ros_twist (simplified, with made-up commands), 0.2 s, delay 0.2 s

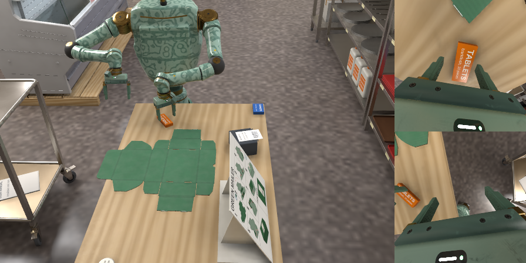R 415 -238 138, 34 0 -94, 1 -100 0, 110. L 452 19 40, 0 1 -100, 52 -86 -1, 75. Base. Camera 2179 317 1176, -81 -7 -58, -5 100 -4

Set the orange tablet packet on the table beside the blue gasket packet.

right_twist: {linear: {x: 0.000, y: 0.000, z: 0.000}, angular: {x: 0.00, y: 0.00, z: 0.00}}
right_gripper: {position: 0.110}
left_twist: {linear: {x: 0.000, y: 0.000, z: 0.000}, angular: {x: 0.00, y: 0.00, z: 0.00}}
left_gripper: {position: 0.075}
cmd_vel: {linear: {x: 0.000, y: 0.000}, angular: {z: 0.00}}
